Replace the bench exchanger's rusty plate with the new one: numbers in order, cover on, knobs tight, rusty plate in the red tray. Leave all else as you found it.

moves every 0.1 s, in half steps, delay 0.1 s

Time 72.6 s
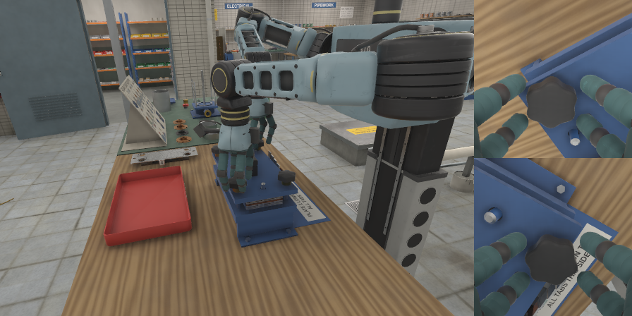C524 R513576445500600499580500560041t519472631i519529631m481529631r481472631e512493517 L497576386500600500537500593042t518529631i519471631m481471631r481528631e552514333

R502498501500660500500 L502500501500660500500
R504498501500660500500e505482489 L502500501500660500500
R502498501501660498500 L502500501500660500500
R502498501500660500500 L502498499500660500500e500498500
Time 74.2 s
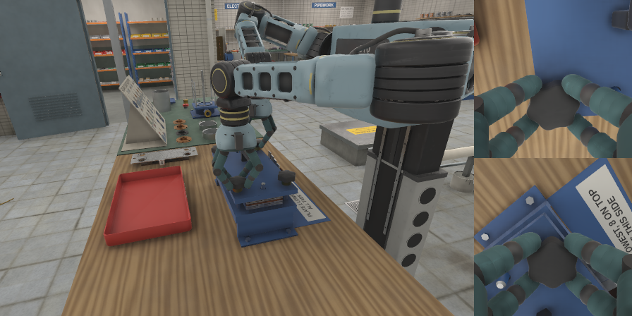C524 R513576445500600500596500472017t520483629i519516630m481518630r481481630e513490515 L497576386500600500596500526014t520514629i519484630m481480630r481519631e552515333

R504496499499344502500t499520491 L504496499501344502500
R504496499499344502500i500469482e495514505 L506496500501344502500
R504496499499344502500 L506496500500344500500
R504496499500344500500 L506496502500344500500
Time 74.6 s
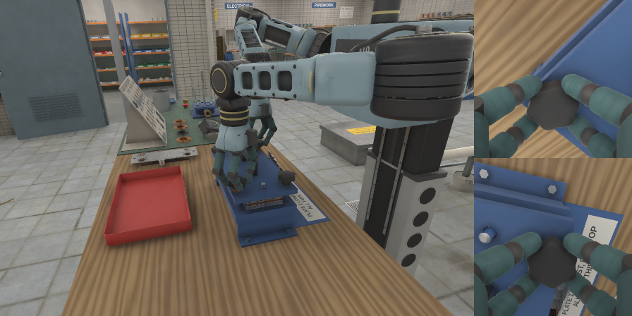C524 R513576446500600500584500555016t520484629i519516630m481518630r481481630e512493517 L497576386500600500542500591014t520514628i519484630m481480630r481519631e552514332

R504496499500342500500 L506496502500344500500
R504496499500342500500e498512501 L506496502499344502500
R506496500498344499500 L508496502499344502500e502496499
R506496500498344499500 L508496502499344502500e497494503
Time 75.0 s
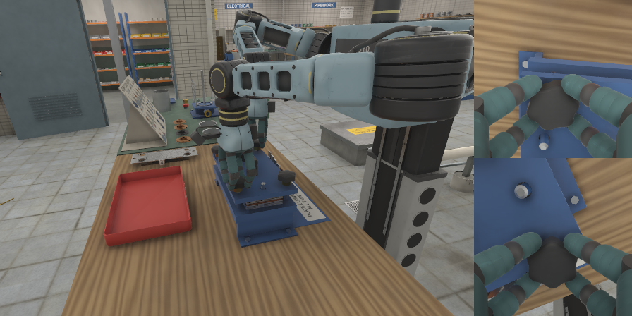C524 R512576445500600500511500599016t520484629i519516630m481518630r481481630e511495517 L497576385501600500458501591014t520514628i519484630m481480630r481519631e552514333

R506496500500344500500 L507496504499344502500e497494503
R506496500500344500500 L507496504499344502500e497494503
R506496500500344500500 L505496503499344502500
R506496502498344499500 L505496505500344500500
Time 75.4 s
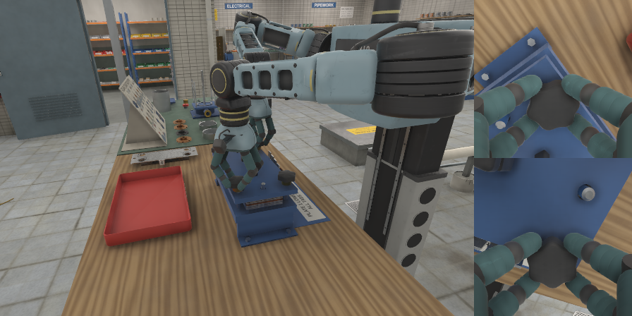C524 R512576445500600501432500573016t520484629i519516630m481518630r481481630e511496518 L497576385500600500404500527014t520514628i519484630m481480630r481519631e552513332

R506496502498344499500e498514501 L505496505500344500500
R506496502498342499500 L505496505500344500500
R506496502500342500500 L503496505498344499500
R506496502500344500500e498506499 L503496505498344499500
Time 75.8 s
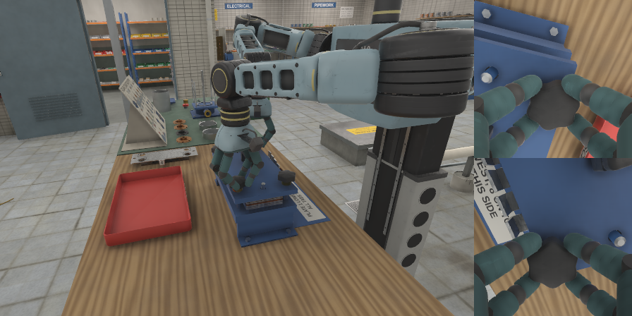C524 R513576445500600500400500495016t520484629i519516630m481518630r481481630e511499518 L497576385500600501417500444014t520514628i519484630m481480630r481519631e552513332

R506496502500344500500 L503496505498342499500
R505496503500344500500 L501496504500342500500
R505496503501344498500e499508502 L501496504500344500500e495492503
R503496503501366498500t499510496i500483492m500481492r500519492 L501496502500366500500t499484492i500529484m500532483r500467482
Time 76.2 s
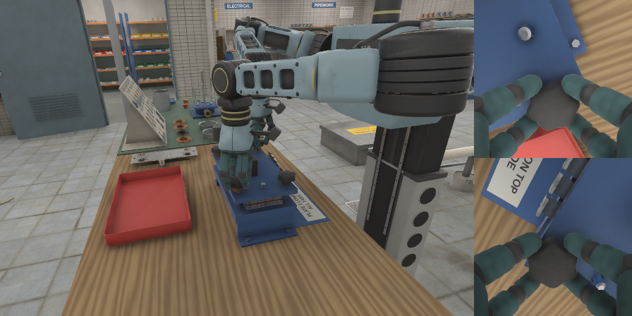C524 R513576445499600500440500420016t520484629i519516630m481518630r481481630e510500519 L497576385500600500490500400014t520514628i519484630m481481630r481519631e552513332

R503496503500404500500t500499500i500499500m500499500r500499500 L501496502500404500500t499496498i500514494m500517493r500482493
R503496503500444500500t500498500i500502500m500502500r500498500 L501496502500444500500t499509502i500495500m500498499r500502499
Rt500496500i500503500m500504500r500496500 Lt499514502i500488501m500491500r500509500
Rt500492501i500508500m500507500r500493500 L502498501501490498500t499514502i500486501m500490500r500509500
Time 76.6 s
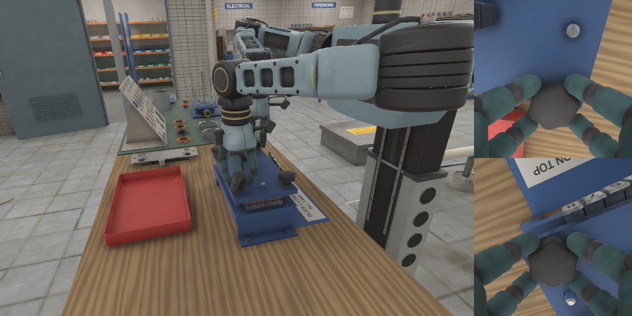C524 R513575445500600500488500401021t520482629i519519630m481521631r481479631e510501519 L497575386499600500541500409020t520518629i519482630m481479630r481522631e552512332

Rt499490501i500510500m500508500r500492500 Lt499511501i500487501m500491501r500508500
Rt499493501i500510500m500508500r500494500 Lt499503501i500495501m500496501r500503501
Rt499496501i500505500m500504500r500497500 Li500500501m500499500
R502500499500508500500i500501501m500501501 L502498501500508500500t500498500i500502500m500501500r500499500
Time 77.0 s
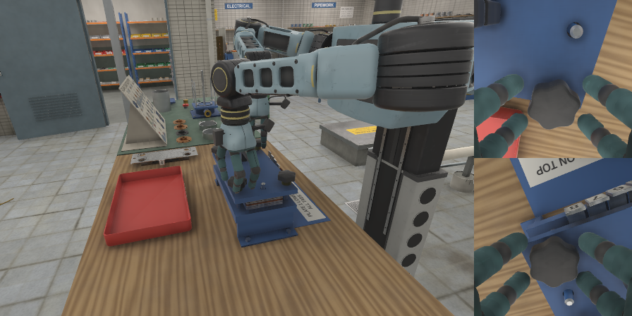C524 R513575445500600500490500401040t519473630i519529630m481529631r481472631e510501519 L497575386500600500544500410045t518530631i519469631m481470631r481530631e552512333

R502500501500546500500m500499500 L502498501500546500500r500499500
R502500501500588500500e500494494 L502498501500590500500
R502498501500622500500 L502498501500624500500
R502498501500640500500 L502498501500640500500
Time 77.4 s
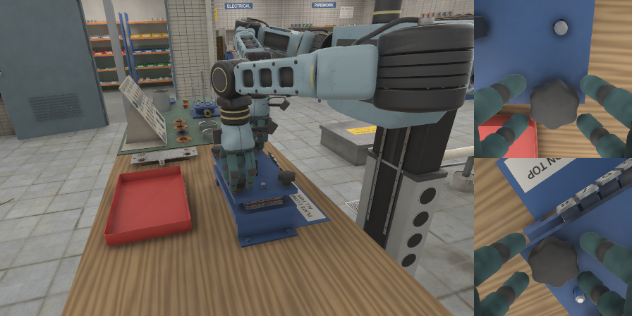C524 R513575445500600500462500407041t519471631i519529631m481529631r481471631e510501519 L497575386500600500516500401041t518529631i519471631m481471631r481529631e552512333

R502498501500646500500e501490496 L502500501500646500500
R502500501500648500500 L502500501500648500500
R502500501500648500500 L502500501500650500500
R504500501500648500500e502492494 L502498501500650500500
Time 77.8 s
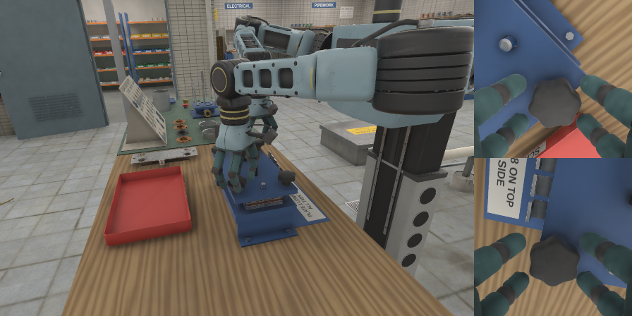C524 R513575445500600500407500463041t519471631i519529631m481528631r481471631e510499519 L497575386501600500440500420041t518529631i519471631m481471631r481529631e552513333

R502498501500648500500 L504498501500648500500
R502498501500648500500 L504498501502648501500
R502498501500648500500e503488497 L502498501502648501500e500498500
R502500501500648500500 L502498501502650501500
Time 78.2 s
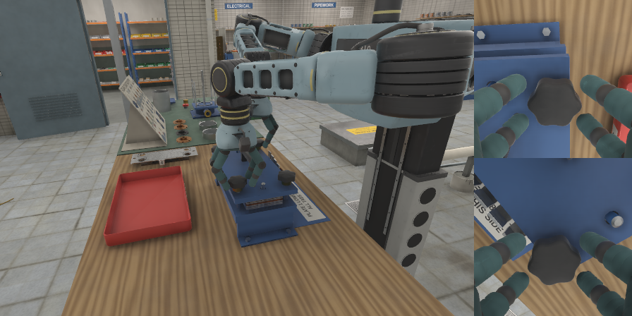C524 R513575445501600500410501543041t519471631i519529631m481528631r481471631e511498518 L497575386501600500400501491041t518529631i519471631m481471631r481529631e552514333

R502498501500646500500 L502498501499650502500
R504498501500646500500 L502500501499640502500t500494500i500506500m500505500r500494500
R504498501502648501500e502486494 L502500501499600502500t500488500i500512500m500511500r500488500
R502500501502648501500 L502500501500552500500t500488500i500512500m500511500
